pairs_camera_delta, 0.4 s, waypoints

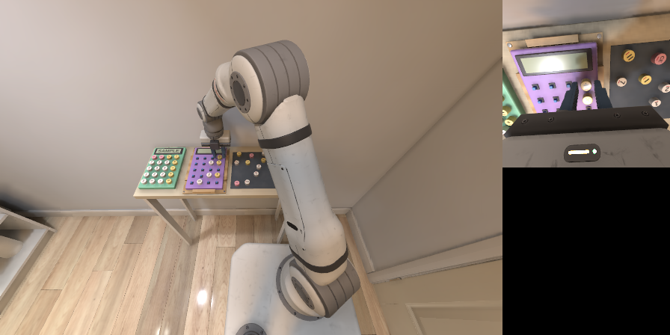R -137 -54 774, 0 61 79, 100 0 1, 28. Camera 628, 0 -61 -79

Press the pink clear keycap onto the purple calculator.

position x=+38 y=-18 z=-10
